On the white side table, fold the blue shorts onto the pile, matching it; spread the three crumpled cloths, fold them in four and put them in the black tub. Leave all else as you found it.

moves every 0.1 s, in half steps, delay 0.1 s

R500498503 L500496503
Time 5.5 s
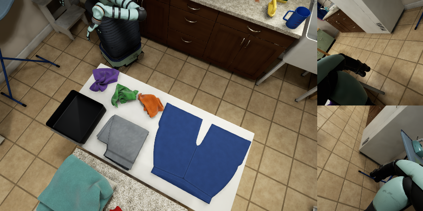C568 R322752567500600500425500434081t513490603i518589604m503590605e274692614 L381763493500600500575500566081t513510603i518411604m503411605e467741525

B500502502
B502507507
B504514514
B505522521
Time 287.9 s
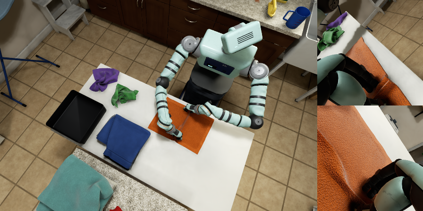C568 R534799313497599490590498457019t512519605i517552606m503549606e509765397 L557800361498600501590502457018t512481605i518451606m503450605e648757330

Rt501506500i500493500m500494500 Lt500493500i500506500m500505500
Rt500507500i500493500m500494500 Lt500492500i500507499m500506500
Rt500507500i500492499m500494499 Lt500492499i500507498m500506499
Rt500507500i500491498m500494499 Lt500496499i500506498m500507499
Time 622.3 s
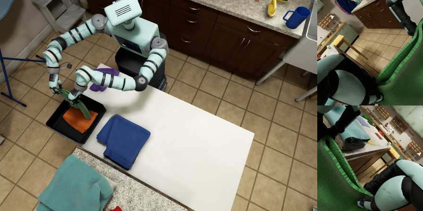C568 R360736361501597477483477404001t513529605i518543606m503542607e338738451 L386736348488599495566512574000t513470605i518458605m503460606e476725373

R494518485 L497520485495498504500
R494520485497500502500 L495518486493498507500
R493520483492502503500 L495518486491498509500
R492520481488502504500 L495518484489498508500
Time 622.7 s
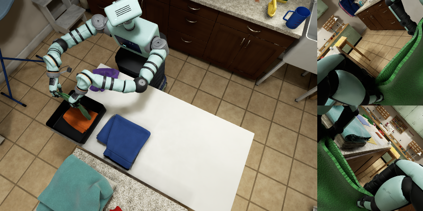C568 R358741357500597475483476405001t513529605i518543606m503542607e339742450 L385741344485598491565517574000t513470605i518458605m503460606e476729372

R490522480487502502500 L495518484487498509500
R490524480488504501500 L495518484488498511500
R490524480490504503500 L494520482490498510500
R492522479490502503500 L493520480490498510500
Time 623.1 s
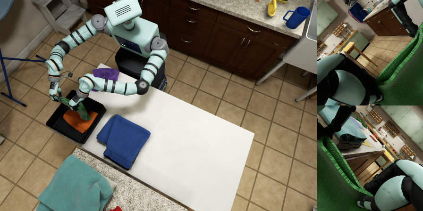C568 R355747352499594467481467408001t513529605i518543606m503542607e339748451 L383746340478596482562528573000t513470605i518458605m503459606e478734372

R490522480490500503500 L493522480489498508500
R492522481490500503500 L493524480489498508500
R493522483490502503500 L493524480490498510500
R493520483492502503500 L493522480491500509500
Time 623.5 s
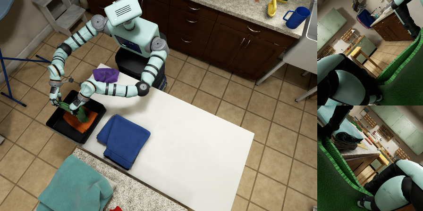C568 R353752347497592460481460410001t513529605i518543606m503542607e341753451 L380752335472593474559538572000t513470605i518458605m503459606e478740372

R494518485494502502500 L494520482492500506500
R496514488494502502500 L494518485492498506500
R496512491494500502500 L496516488494498505500
L499508496
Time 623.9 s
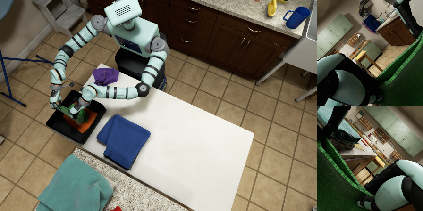C568 R351756343495589456480456413001t513529605i518543606m503542607e342756450 L378756330468590469556544570000t513470605i518458605m503459606e478743372

hold
L504496502500500503500
R501496502
hold
